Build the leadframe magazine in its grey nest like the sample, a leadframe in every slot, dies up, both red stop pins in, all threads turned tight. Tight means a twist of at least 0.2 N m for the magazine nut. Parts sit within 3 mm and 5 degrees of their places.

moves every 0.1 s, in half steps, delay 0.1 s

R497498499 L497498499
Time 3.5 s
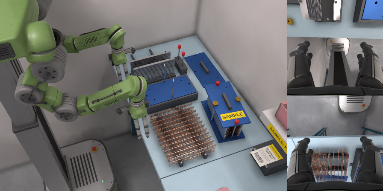C550 R485790455500600500467500595126t518426647i518574647m482574647r482426647e412753451 L461790537500600500532500405126t518574647i518426647m482426647r482574647e386744544

R497494499 L498494501
R498482501e500482500 L498482501e500482500
R498468501e500470500 L498468501e500468500
R498464501e500466500 L497464499e500464500
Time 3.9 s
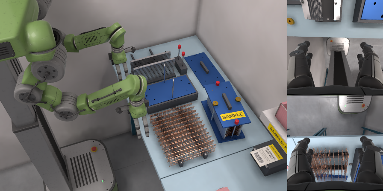C550 R485787455500600500467500595126t518426647i518574647m482574647r482426647e412752451 L461787537500600500533500405126t518574647i518426647m482426647r482574647e386742544

R497474499e500476500 L497476499e500476500
hold
hold
hold
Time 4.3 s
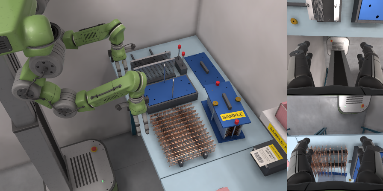C550 R485783455500600500467500595126t518426647i518574647m482574647r482426647e412747451 L461783537500600500533500405126t518574647i518426647m482426647r482574647e386737544

hold
hold
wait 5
B500498500
B499488500
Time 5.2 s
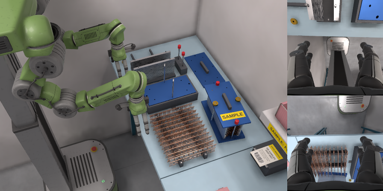C550 R485783455500600500467500595126t518426647i518574647m482574647r482426647e412747451 L461783537500600500533500405126t518574647i518426647m482426647r482574647e386737544

B497474500
B495461501
B495454501
B495453500
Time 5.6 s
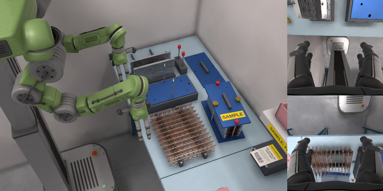C550 R487783445500600499467501594126t518426647i518574647m482574647r482426647e414747442 L463784527500600500533499406126t518574647i518426647m482426647r482574647e388737535

B496460500
B497473500
B499488501
R493494522
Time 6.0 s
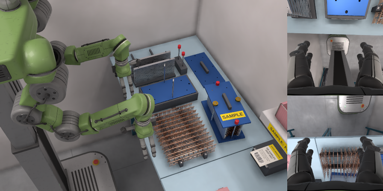C550 R491784427500600501467499595126t518426647i518574647m482574647r482426647e418747426 L468783509500600501533501405126t518574647i518426647m482426647r482574647e392737518

hold
hold
hold
hold
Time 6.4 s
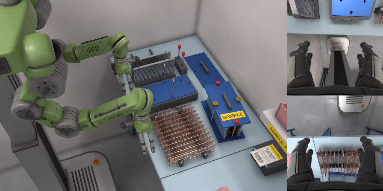C550 R490783431500600499467501594126t518426647i518574647m482574647r482426647e418747426 L466784514500600500533499406126t518574647i518426647m482426647r482574647e392737518

hold
hold
hold
hold
